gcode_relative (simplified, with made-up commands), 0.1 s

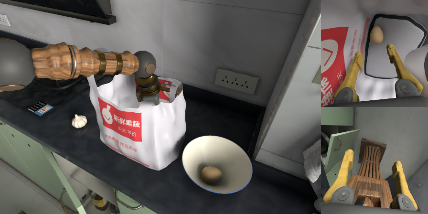R 428 46 177, 0 0 -100, 0 -100 0, 100. L 466 608 91, 9 19 -98, 49 -87 -12, 62. Camera 743 150 560, -39 67 -63, 87 50 0

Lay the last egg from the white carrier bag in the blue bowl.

T2 G91 G1 X0.2 Y-0.2 Z-0.4
